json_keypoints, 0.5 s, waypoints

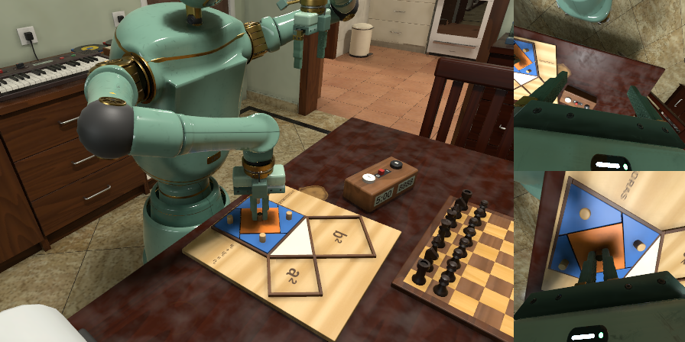R 457 -158 43, 1 1 -100, 77 64 1, 12. L 358 202 302, 0 0 -100, 0 100 0, 110. Base. Camera 869 -690 592, -52 66 -54, 79 61 -1
{"right": {"points": [456.4, -158.7, 162.7, 445.0, -168.3, 42.5, 469.9, -147.6, 42.9]}, "left": {"points": [358.2, 202.6, 422.3, 357.9, 267.3, 302.2, 358.1, 137.3, 302.5]}, "base": [0.0, 0.0, 0.000]}

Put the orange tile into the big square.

{"right": {"points": [456.6, -159.1, 161.6, 438.7, -174.1, 41.3, 476.8, -142.5, 41.8]}, "left": {"points": [358.1, 202.6, 422.3, 357.8, 267.4, 302.2, 358.1, 137.4, 302.5]}, "base": [0.1, 0.2, 0.000]}
